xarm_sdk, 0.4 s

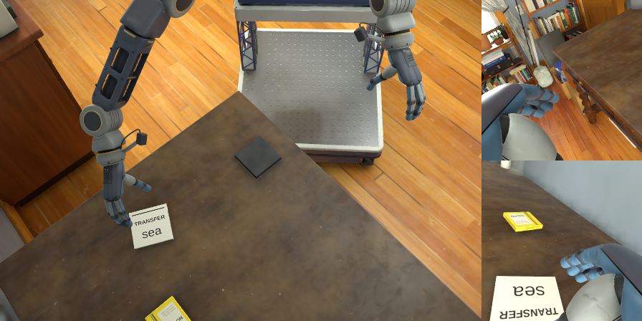R 863 -401 848, 22 48 -85, 96 -27 9, 81, tips 13 -9 103, 18 88 104, 3 89 105, -11 89 102. L 645 159 988, 38 -28 -88, -70 -71 -7, 81, tips 13 16 100, 18 -95 101, 3 -96 102, -11 -96 99. Camera 1294 -37 1911, -46 -11 -88, -9 99 -8
right.set_servo_cartesian([862.9, -401.1, 848.0, 173.8, -31.4, 77.4])
right.set_gripper_position(850)
right.move_thumb(12.6, -9.2, 103.3)
right.move_index(17.7, 87.9, 104.3)
right.move_middle(3.3, 88.8, 105.3)
right.move_ring(-10.5, 88.8, 102.2)
left.set_servo_cartesian([645.2, 158.6, 987.6, -175.3, -27.7, -46.8])
left.set_gripper_position(850)
left.move_thumb(12.6, 16.3, 99.8)
left.move_index(17.9, -95.3, 100.8)
left.move_middle(3.0, -96.1, 102.1)
left.move_ring(-10.6, -95.8, 98.8)

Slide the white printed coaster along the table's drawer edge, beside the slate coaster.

right.set_servo_cartesian([873.2, -405.7, 808.0, 172.5, -30.5, 80.2])
right.move_thumb(12.5, -9.3, 103.3)
right.move_middle(3.3, 88.6, 105.3)
left.set_servo_cartesian([638.7, 198.7, 1002.1, -175.3, -27.7, -46.8])
left.move_thumb(12.9, 17.2, 100.2)
left.move_index(17.9, -95.8, 100.6)
left.move_middle(3.1, -96.5, 101.5)
